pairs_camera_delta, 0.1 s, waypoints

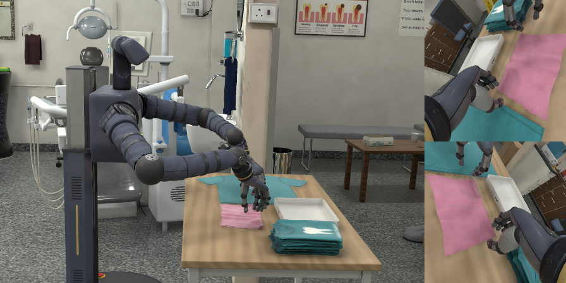R 138 235 1946, -6 98 18, 76 -7 65, 31, tips 15 24 124, 21 70 125, 4 70 126, -13 71 122, -28 73 109. L 145 194 2170, -8 97 23, -78 -20 60, 31, tips 15 -24 124, 21 -70 125, 4 -70 126, -12 -70 121, -28 -72 109. Base. Camera 705, 3 -98 -21

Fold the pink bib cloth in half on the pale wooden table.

R: position x=+18 y=+5 z=+4 rotation rx=+0.2 ry=+15.1 rz=+2.0 grip=-1 thumb thumb_x=+0 thumb_y=+0 thumb_z=+0 index index_x=+0 index_y=-1 index_z=+0 middle middle_x=+0 middle_y=+0 middle_z=+0 ring ring_x=+0 ring_y=-1 ring_z=+0 little little_x=+0 little_y=+0 little_z=+0 | L: position x=+15 y=+7 z=-6 rotation rx=+0.1 ry=-14.5 rz=-4.5 grip=+1 thumb thumb_x=+0 thumb_y=+1 thumb_z=+1 index index_x=+0 index_y=+0 index_z=+0 middle middle_x=+0 middle_y=+0 middle_z=+0 ring ring_x=+0 ring_y=+0 ring_z=+0 little little_x=+0 little_y=+0 little_z=+0 | base forward=+0 left=+0 turn_left=+0.0
